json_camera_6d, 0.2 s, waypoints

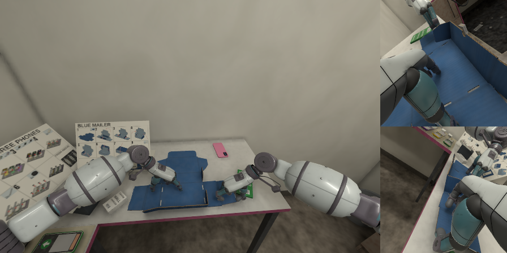R 187 347 683, -9 86 50, -99 -5 -9, 35, tips 24 19 139, 24 95 139, 8 54 93. L -119 322 740, 0 86 52, -100 2 -3, 85, tips 22 14 151, 22 -128 153, 8 -55 93. Base. Head -1 31. Camera 674, 0 -86 -51
{"right": {"position": [0.187, 0.347, 0.683], "rotation": [0.055, 0.510, -0.859, -0.995, -0.046, -0.091], "gripper": 0.035, "thumb": [0.024, 0.019, 0.139], "index": [0.024, 0.095, 0.139], "middle": [0.008, 0.054, 0.093]}, "left": {"position": [-0.119, 0.322, 0.740], "rotation": [0.032, 0.516, -0.856, -0.999, 0.017, -0.027], "gripper": 0.085, "thumb": [0.022, 0.014, 0.151], "index": [0.022, -0.128, 0.153], "middle": [0.008, -0.055, 0.093]}, "base": [0.000, 0.000, 0.000], "head": [-0.012, 0.544]}

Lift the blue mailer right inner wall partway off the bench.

{"right": {"position": [0.175, 0.328, 0.672], "rotation": [0.061, 0.505, -0.861, -0.994, -0.051, -0.100], "gripper": 0.018, "thumb": [0.023, 0.026, 0.136], "index": [0.024, 0.095, 0.139], "middle": [0.008, 0.054, 0.093]}, "left": {"position": [-0.122, 0.342, 0.749], "rotation": [0.016, 0.508, -0.861, -0.999, -0.022, -0.032], "gripper": 0.070, "thumb": [0.019, 0.007, 0.152], "index": [0.026, -0.112, 0.157], "middle": [0.008, -0.055, 0.093]}, "base": [0.000, 0.000, 0.000], "head": [-0.012, 0.544]}
